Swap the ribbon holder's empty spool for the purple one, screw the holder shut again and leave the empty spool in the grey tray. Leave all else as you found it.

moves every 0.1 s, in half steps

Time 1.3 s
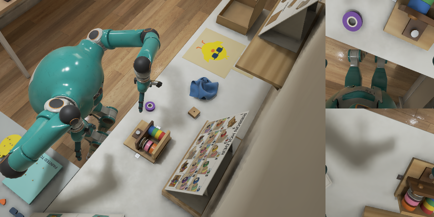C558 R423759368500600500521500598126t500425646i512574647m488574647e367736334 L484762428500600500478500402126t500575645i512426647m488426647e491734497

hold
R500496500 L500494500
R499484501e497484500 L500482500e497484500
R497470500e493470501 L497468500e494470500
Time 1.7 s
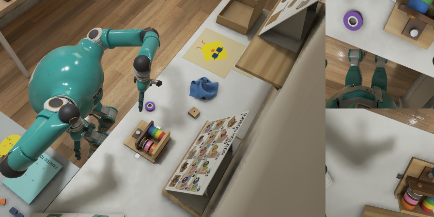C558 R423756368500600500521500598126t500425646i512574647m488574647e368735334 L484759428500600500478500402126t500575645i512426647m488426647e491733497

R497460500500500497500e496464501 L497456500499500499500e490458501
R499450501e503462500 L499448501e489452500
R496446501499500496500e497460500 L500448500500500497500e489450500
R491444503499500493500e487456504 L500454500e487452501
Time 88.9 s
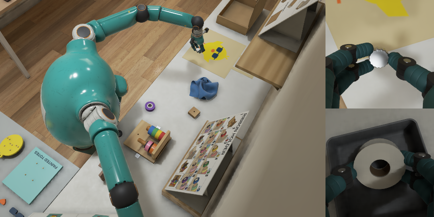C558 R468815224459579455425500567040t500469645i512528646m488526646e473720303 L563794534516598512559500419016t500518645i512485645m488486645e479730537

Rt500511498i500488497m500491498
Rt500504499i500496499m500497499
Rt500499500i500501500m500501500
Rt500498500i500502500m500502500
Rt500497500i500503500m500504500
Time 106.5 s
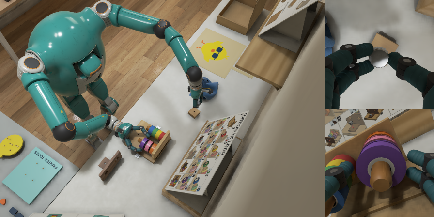C558 R483806388583502444449543425067t500458645i512542647m488542647e401753377 L555794438520598494469500405015t500518645i512485645m488486645e507730507

hold
hold
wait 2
R491500505
R479500515
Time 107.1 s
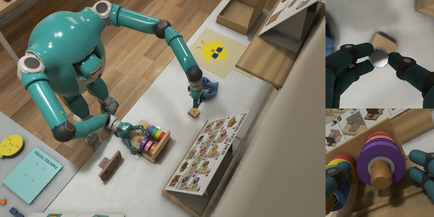C558 R481806389583502444449543425069t500456645i512543647m488542647e400754377 L555794438520598494469500405015t500518645i512485645m488486645e507729507

R465500524
R453500531
R451500532504502505500t500492500i500508500m500508500
R454500530513504515500t500485500i500515500m500516500
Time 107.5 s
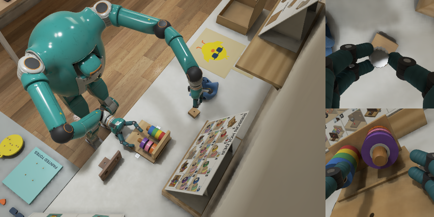C558 R471806395583506444447543427076t500453645i512546647m488546647e398755376 L555794438520598494469500405015t500518645i512485645m488486645e507730507

R462498523524504527500e489470483
R470498517532506536500t500491500
R475498513536508540500
R477496513537508542500m500501500
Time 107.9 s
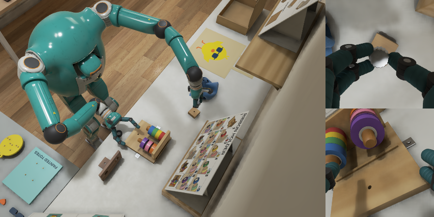C558 R464806399573541446432543440099t500442646i512557647m488558647e395747372 L555793438520598494469500405015t500518645i512485645m488486645e507730507

R477498513537506542500
R476498512537506542500
R476500512537508542500
R476500512537508542500
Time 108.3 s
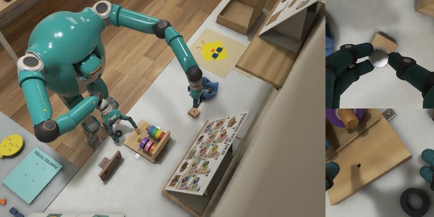C558 R459807403553575459417533454099t500441646i512557647m488558647e391735369 L555794438520598494469500405015t500518645i512485645m488486645e507730507

R476500512538508544500
R476500512538508544500 Lt500487495i500511496m500508497
R476502512537506542500
R476502512537506542500
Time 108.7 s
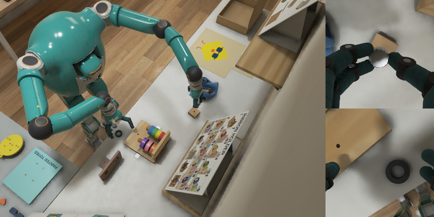C558 R453807406523595481407516466099t500441646i512557647m488558647e389726368 L555794438520598494469500405015t500518645i512485645m488486645e507730507

R478502511536508540500
R479502509532506536500
R485502507523504525500
R493500504510502512500
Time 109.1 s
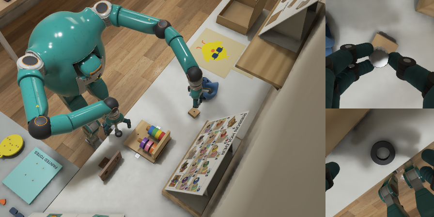C558 R449808408501600500404501471099t500441646i512557647m488558647e389725368 L555794438520598494469500405015t500518645i512484645m488486645e507730507

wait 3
Rt500499500i500502500m500501500
Rt500495501i500505501m500505501
Rt500489501i500511501m500510501
Rt500486500i500514500m500513500
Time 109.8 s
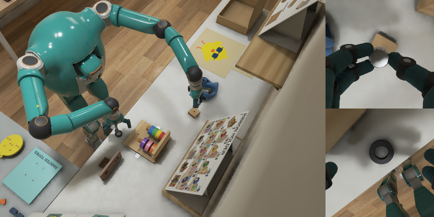C558 R449808408500600500404500471109t500436646i512563648m488563648e389725368 L555794438520598494469500405015t500518645i512484645m488486645e507730507

Rt500491500i500511499m500511499
Rt500494499
hold
hold
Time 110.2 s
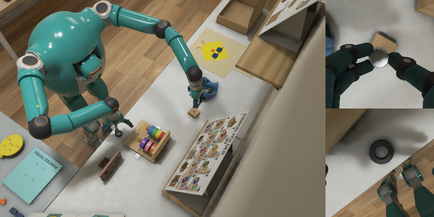C558 R448808408500600500404500471126t500426646i512573647m488574646e389725368 L555794438520598494469500405015t500518645i512484645m488486645e507730507

Rt500499500
R500506500t500509500i500492500m500491500
R498514501t500512500i500488500m500488500
R498518501t500511500i500489500m500488500
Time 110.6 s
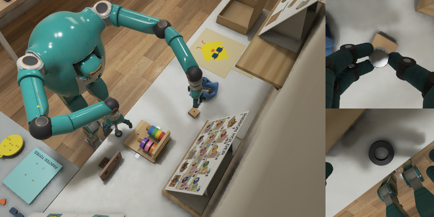C558 R448810408500600500404500471113t500435646i512564647m488565647e390726368 L555794438520598494469500405015t500518645i512484645m488486645e507730507

R497520500t500508499i500490499m500489499
R497522500t500507500i500489500m500489500
R498522501t500506500i500489500m500488500
R498520501t500506500i500488500m500488500
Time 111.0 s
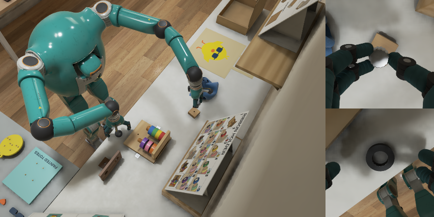C558 R448814408500600500404500471092t500443646i512552647m488552647e390729368 L555794438520598494469500405015t500518645i512484645m488486645e507730507

R497520500t500507500i500489498m500488497
R499522498t500507500i500489493m500488492
R500524500t500508500i500488488m500487487
R500526500t500509498i500490486m500495493
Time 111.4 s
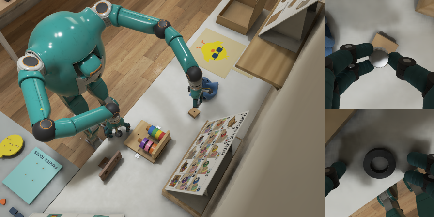C558 R448818408501600500404501471068t500451646i512537638m488535637e390732368 L555793438520598494469500405015t500518645i512484645m488486645e507730507

R500528500t500509494i500496493m500496493
R494532499t500510491i500491494m500491494e508512504
Rt500513488i500488498m500489495
R490522498499500508500t500517489m500490497
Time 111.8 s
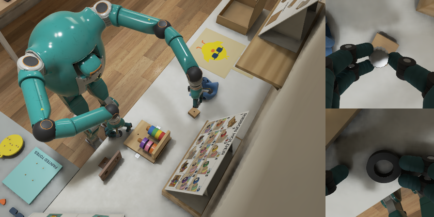C558 R449821408503600501404503471051t500458635i512526631m488527631e390733368 L555794438519598494469500405015t500518645i512484645m488486645e507730507

Rt500517492i500494499
Rt500511497i500494500m500495500
Rt500507500m500495500
Rt500494505i500500501m500496501
